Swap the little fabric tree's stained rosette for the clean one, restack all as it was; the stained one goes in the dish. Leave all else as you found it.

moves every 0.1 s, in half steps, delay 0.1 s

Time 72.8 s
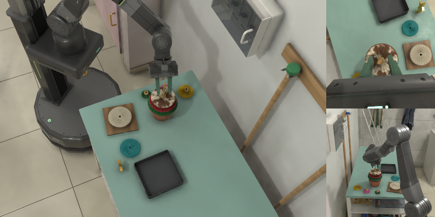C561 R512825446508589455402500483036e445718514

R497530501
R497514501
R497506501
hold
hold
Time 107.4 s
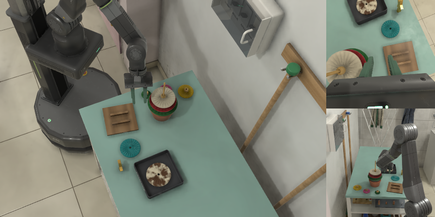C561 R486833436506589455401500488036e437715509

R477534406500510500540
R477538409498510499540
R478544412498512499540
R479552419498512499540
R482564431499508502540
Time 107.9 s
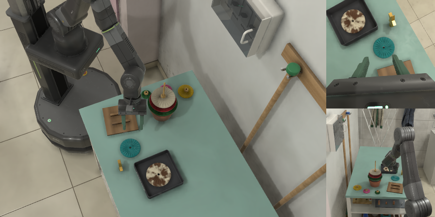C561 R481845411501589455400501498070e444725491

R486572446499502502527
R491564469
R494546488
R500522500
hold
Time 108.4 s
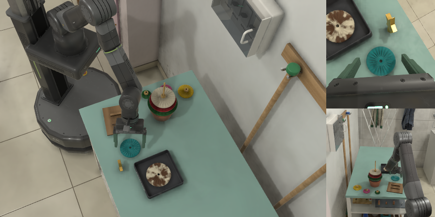C561 R478861400500589455400500500104e450737477

R499498502
hold
R499500502
R499510502
R499520502
R499524502
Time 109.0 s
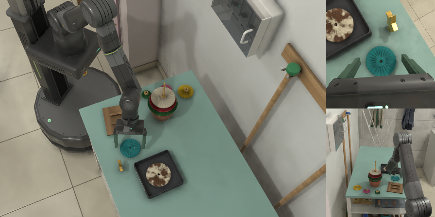C561 R478863400500589455400500500104e450738476

R498524504
R498516504
R499506502
hold
hold
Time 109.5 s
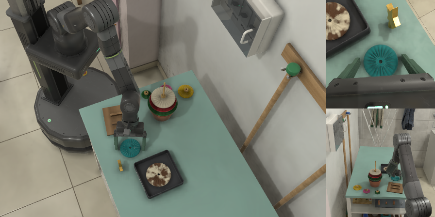C561 R478868400500589455400500500104e452741473

R501498503499500497467
hold
R499498502500500500500
hold
hold
hold
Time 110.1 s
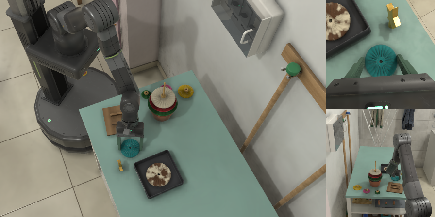C561 R478868400500589455400500500078e452741473

hold
hold
hold
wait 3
R498500504
hold
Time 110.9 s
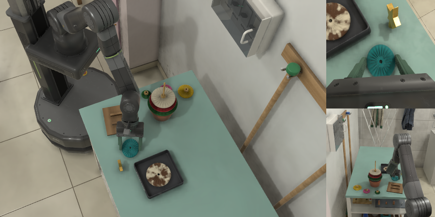C561 R479868400500589455400500500072e452741473

hold
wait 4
R498478504
R500452504
R503420504
R502400505
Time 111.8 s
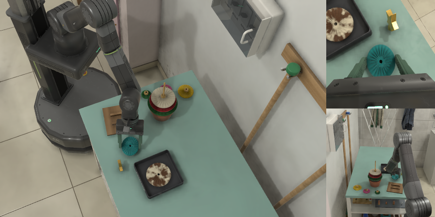C561 R478861401500589455400500500072e450738475

R503388508
R506388512
R508388515
R512390517
R517392524
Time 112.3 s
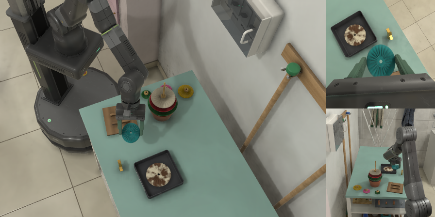C561 R480832403501589455400501500072e441725489

R523394531
R529400541500496500500
R537412551500492500500
R548432566499488502500
R558452577500488500500
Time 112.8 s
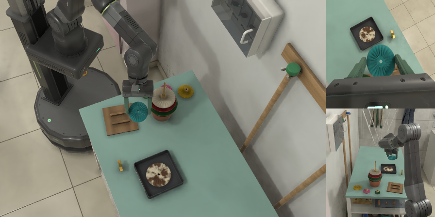C561 R488806414502589455400500496072e434716503

R565476587500488500500
R565492590500488500500
R567502590500488500500
R564504584500488500500
R550508566
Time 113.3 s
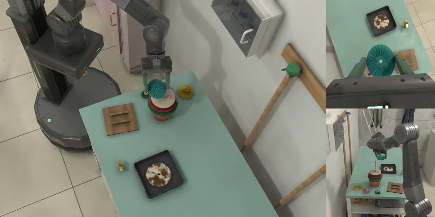C561 R506802437507589455401500484072e434713514

R533510547
R515506523
R503500508
R497498501501498498500
hold
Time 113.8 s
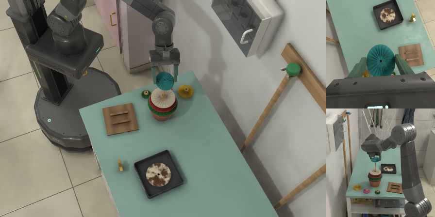C561 R512803446508589455402500483072e437714518

hold
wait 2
R500508500
R500518500
R497526501
R497530501
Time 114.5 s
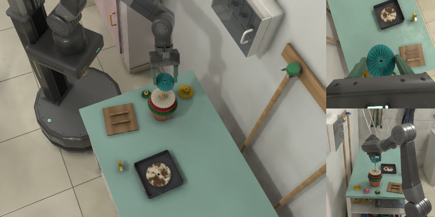C561 R512805446509589455402500482072e438714517

R497546501
R499560502
R499570502
R497570501
R497554501
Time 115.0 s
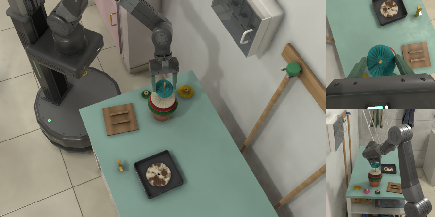C561 R512819446508589455402500482072e443717515

R497534501
R499518502
R499508502500500500532
hold
hold
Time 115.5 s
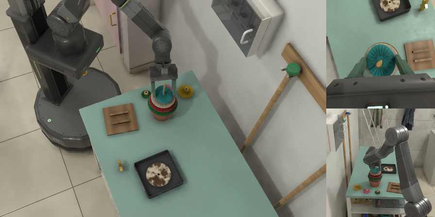C561 R512828446508589455402500482072e448720512

hold
hold
R497498501
hold
hold
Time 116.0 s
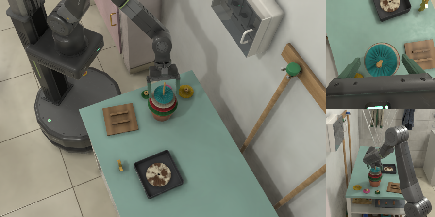C561 R512829446508589455402500482104e448720512

hold
R499484502500498500500
R504470506500494500500
R520468523500490500500
R540478542500486500500
R559486562500482500500
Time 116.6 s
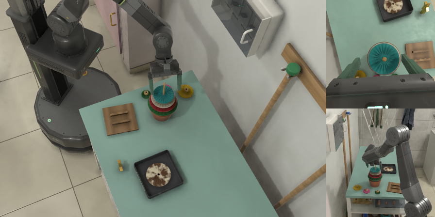C561 R515823449511589456403500476104e446718514

R569494573500480500460
R573500578500478500460
R573508578500478500460
R564532569501478498460
R554558557501478498468
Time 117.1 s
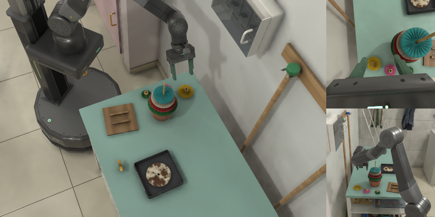C561 R534824469519589458409500458064e452720522

R534582539500476500500
R516596521500476500500
R505602507501478498500
R501600503501480498500
R499580502501484498500
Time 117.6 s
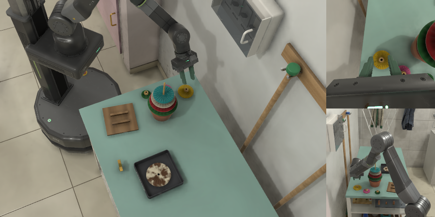C561 R541848476527589463420500440036e465729522

R497554501501490498500
R496526500
R497506501500498500500
hold
hold
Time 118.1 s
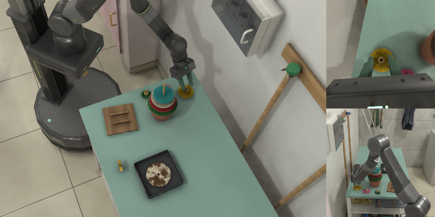C561 R541858476530589465424500435036e471735519

hold
hold
R498498499
R497498496
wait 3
R498512499
R498526499
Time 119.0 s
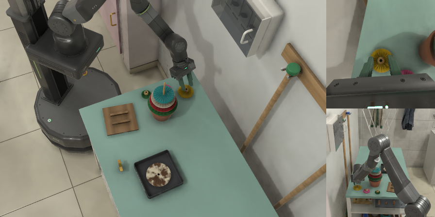C561 R541858476530589465424500435036e471735519

R498530499
R497526501
R497518501
hold
R498500499
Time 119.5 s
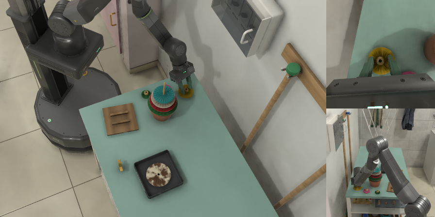C561 R541865476529589465424500435036e475739517

R498500499500500500481
hold
hold
hold
hold
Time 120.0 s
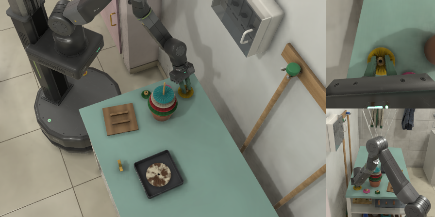C561 R541865476529589465424500435020e475739517

hold
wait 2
R497476501500504500500
R496452498500508500500
R496424498500512500500
R495404497500516500500
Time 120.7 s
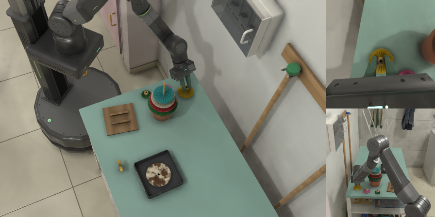C561 R541859475528589464421500438020e473736518

R493392497500518500500
R490390493500518500500
R489390490500518500500
R486392489500518500500
R481394484500518500500
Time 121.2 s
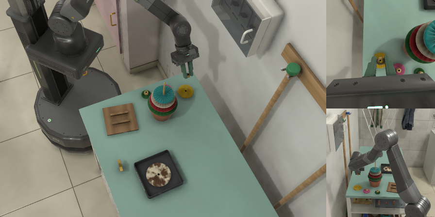C561 R539830474522589460412500452020e458724523

R476394477500520500500
R467400468499520502500
R456410458499518502500
R443436443500518500500
R432464434500518500500
